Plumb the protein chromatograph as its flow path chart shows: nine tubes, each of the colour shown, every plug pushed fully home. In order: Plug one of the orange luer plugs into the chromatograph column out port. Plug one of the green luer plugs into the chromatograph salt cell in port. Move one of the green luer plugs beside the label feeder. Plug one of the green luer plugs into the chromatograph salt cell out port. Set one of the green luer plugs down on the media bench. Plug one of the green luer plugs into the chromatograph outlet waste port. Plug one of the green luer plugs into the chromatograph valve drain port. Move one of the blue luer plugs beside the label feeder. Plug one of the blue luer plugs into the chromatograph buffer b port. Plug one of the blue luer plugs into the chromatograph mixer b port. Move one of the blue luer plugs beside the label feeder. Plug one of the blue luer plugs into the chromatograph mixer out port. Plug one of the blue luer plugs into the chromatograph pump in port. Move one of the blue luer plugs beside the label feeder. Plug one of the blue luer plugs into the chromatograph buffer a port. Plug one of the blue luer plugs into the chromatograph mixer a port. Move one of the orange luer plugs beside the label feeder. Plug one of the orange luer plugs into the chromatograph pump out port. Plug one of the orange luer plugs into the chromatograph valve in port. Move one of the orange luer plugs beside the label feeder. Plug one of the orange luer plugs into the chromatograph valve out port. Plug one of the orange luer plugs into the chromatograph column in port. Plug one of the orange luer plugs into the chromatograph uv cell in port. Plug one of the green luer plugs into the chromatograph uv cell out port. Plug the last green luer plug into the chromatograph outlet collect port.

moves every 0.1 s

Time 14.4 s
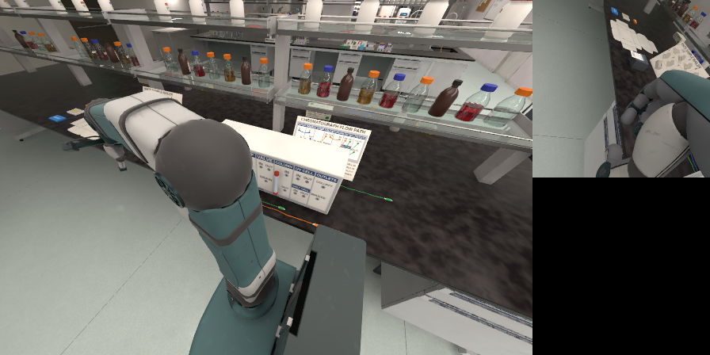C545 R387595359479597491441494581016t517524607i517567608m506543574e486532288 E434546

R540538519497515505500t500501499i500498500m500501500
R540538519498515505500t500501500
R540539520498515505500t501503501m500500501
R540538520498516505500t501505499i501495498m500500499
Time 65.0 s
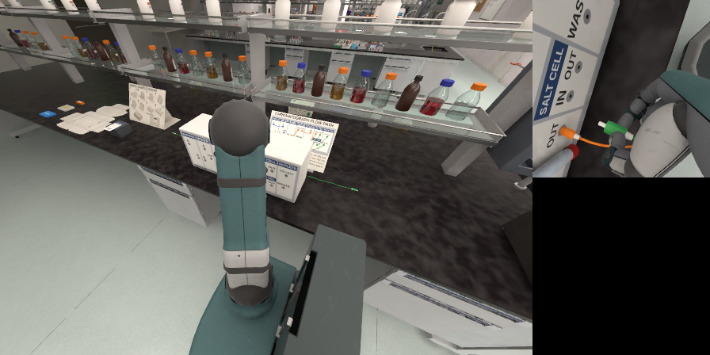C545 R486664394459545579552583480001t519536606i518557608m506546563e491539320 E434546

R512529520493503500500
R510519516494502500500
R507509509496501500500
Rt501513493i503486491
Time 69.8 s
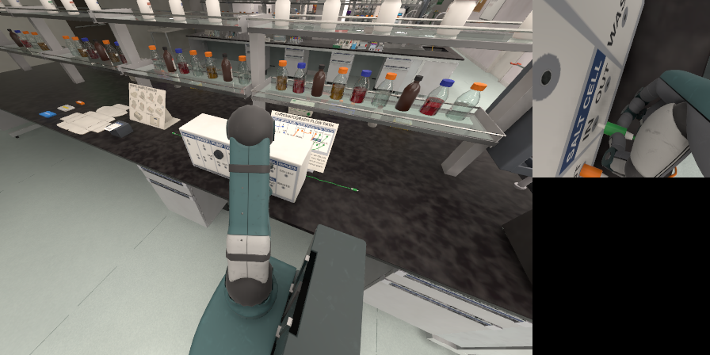C545 R493675408462554575553579470001t518535606i519557608m506546562e494547334 E434546

hold
R500500501
R501500502
R501500502500500500500
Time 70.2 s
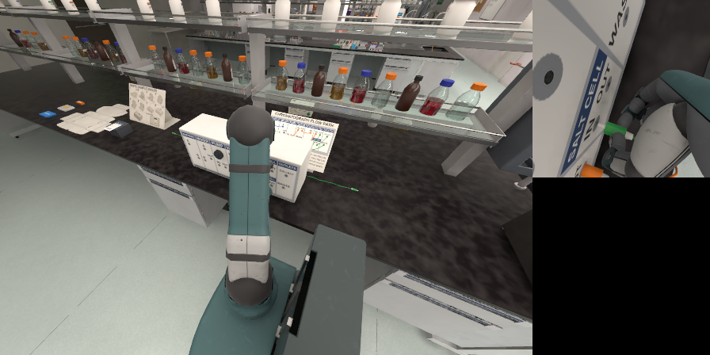C545 R493675408462554575553579470001t518535606i519557608m506546562e494548334 E434546

R501500502
R501500502
R502499502
R501499502
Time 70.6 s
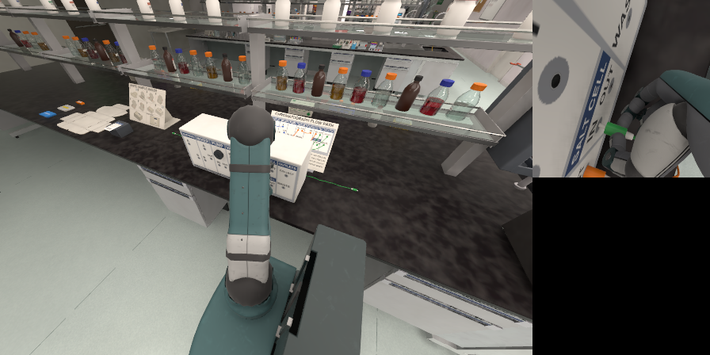C545 R494675409462554575554579470001t518535606i519557608m506546562e494548334 E434546

Rt502509495i501490494m500499501
Rt502511494i501489493
Rt502513493i502487492
Rt503515492i503486491
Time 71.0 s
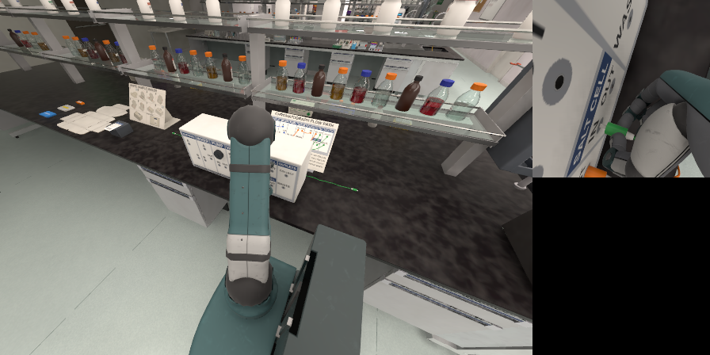C545 R494675409462554575554579470001t518535606i518557608m506545563e494548334 E434546

Rt503516491i504484490
Rt503517490i503483489
hold
Ri504484489
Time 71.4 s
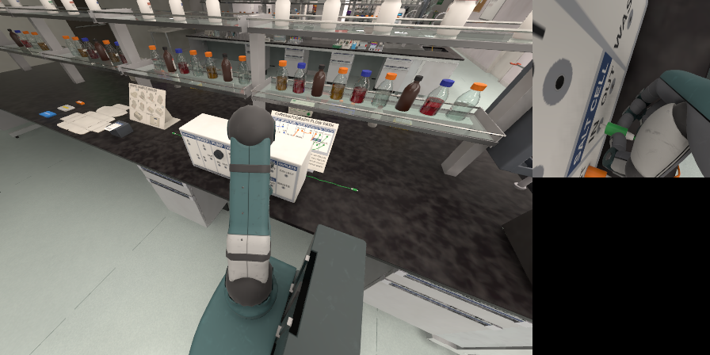C545 R494675409462554575554579470000t518536606i518557608m506545563e494548334 E434546

hold
R501500502
R501500503
R501500505
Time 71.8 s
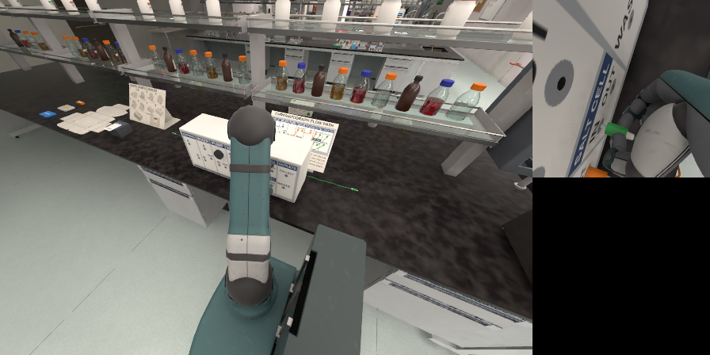C545 R494675409462554575554579470000t518536606i518557608m506545563e494548334 E434546

R501500506500500500500
R502499507
R502499507
R502499508
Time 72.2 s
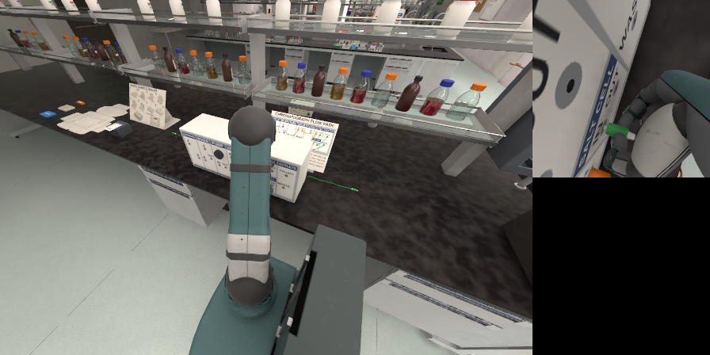C545 R495675410462554575554579470000t517536605i518557608m506545563e494548335 E434546

R502500509
R502499509
hold
hold
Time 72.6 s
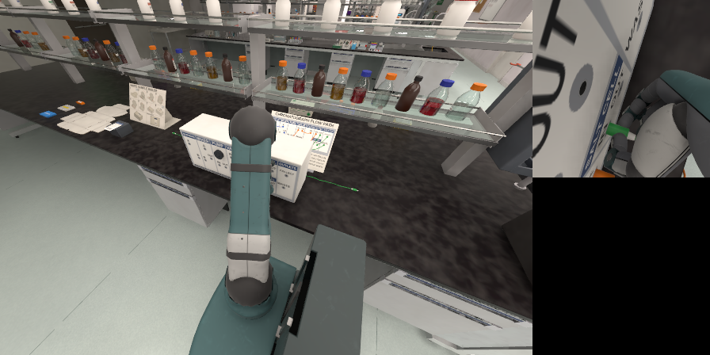C545 R495675411462555575554579470000t517536605i518557607m506545563e495549335 E434546

R500499504
R500500502500499500500t504513493i503487493
Rt501505498i501495498
Rt500499500i500501500
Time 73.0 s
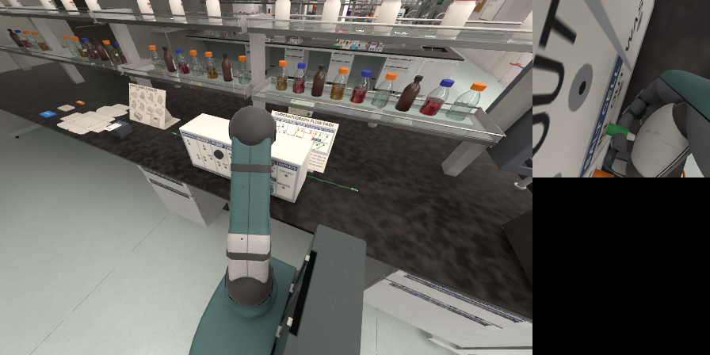C545 R495675411462555575554579470000t517535606i518557607m506545563e495548335 E434546

R499500502t500497500i500503500
R499500502t500495501i499505500
Rt500493500i499508500m500499505
Rt500495501m500498507
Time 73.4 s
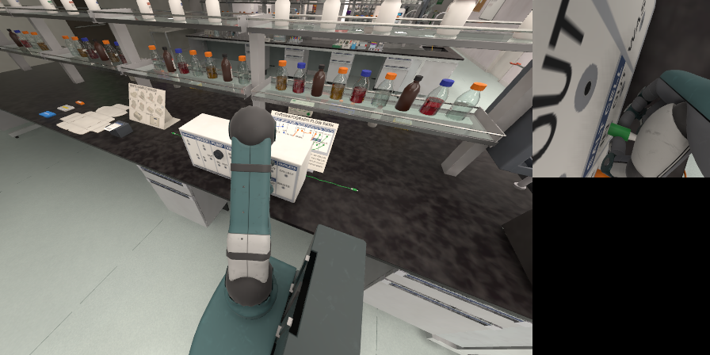C545 R495675411462555574554579470008t517530606i518562608m506544564e494549335 E434546

Rt501498500i500503500m500498508
Rm500500506
Rm500501505
R500499499
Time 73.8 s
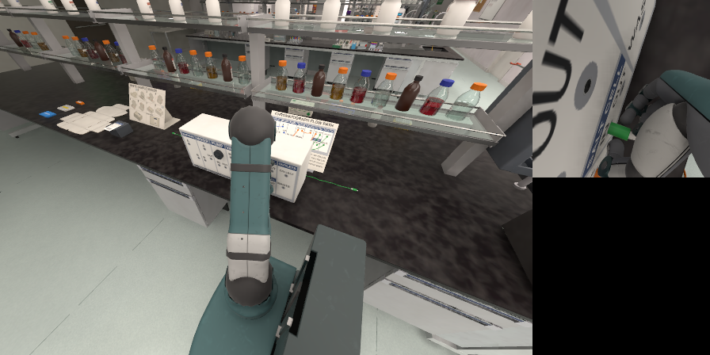C545 R495675411462555574554579470011t517528606i518566608m506543572e494549335 E434546

R500498496
R501496492
R502493484500501500500
R502488477
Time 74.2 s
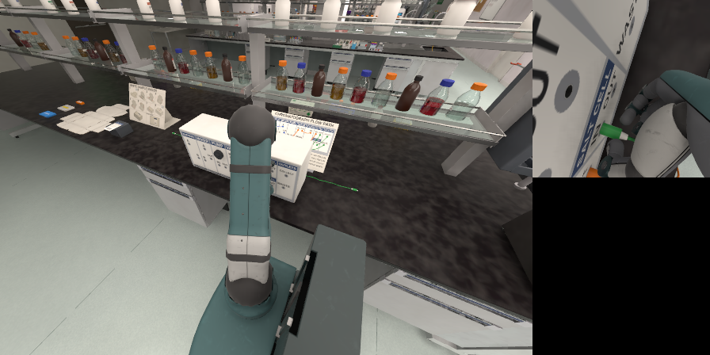C545 R495674408462555575554579470011t517528606i518566608m506544574e494546332 E434546

R494478474501496499500
R485469475502491497500
R477463478503488496500
R472461482504485496500
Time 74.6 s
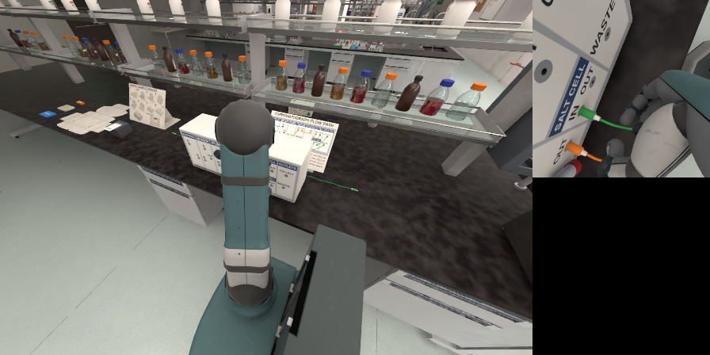C545 R490661397456554572559577478011t517528606i518566608m506544574e492538316 E434546

R470464486504484495500
R471468489504483495500
R472474493504483495500
R474480496504483494500
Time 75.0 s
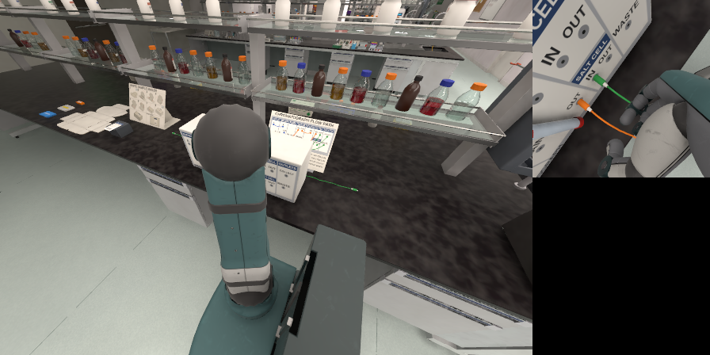C545 R479648392444553563568573498011t517528606i518566608m506544574e491533300 E434546

R477485499505483494500
R478489501505484494500
R479492502505484493500
R480493504506484493500
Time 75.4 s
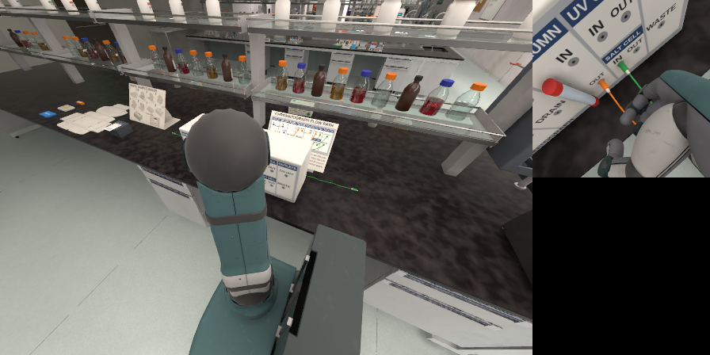C545 R470643391435555552573565521011t517528606i518566608m506544574e490532296 E434546

R481495505506484493500
R482497505506484492500
R483499506506485492500
R483499507506485492500
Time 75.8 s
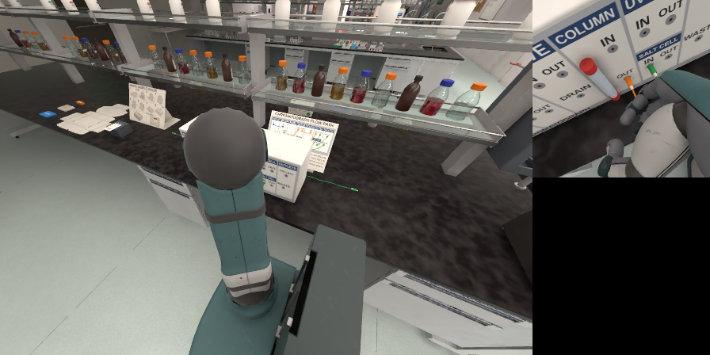C545 R463641393431558543573556541011t517528606i518566608m506544574e489532297 E434546

R483500507506485492500
R483500507507485492500
R483501507507486492500
R483500507506486492500
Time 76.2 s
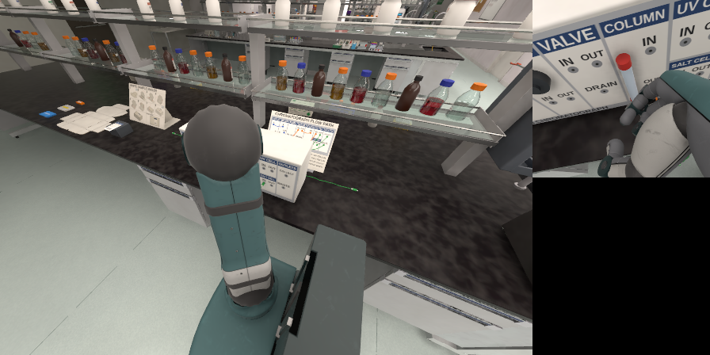C545 R456642396430563533567542561011t517528606i518566608m506544574e488533301 E434546

R483500507507486491500
R483501507507486491500
R483500507507486491500
R483500507507486491500
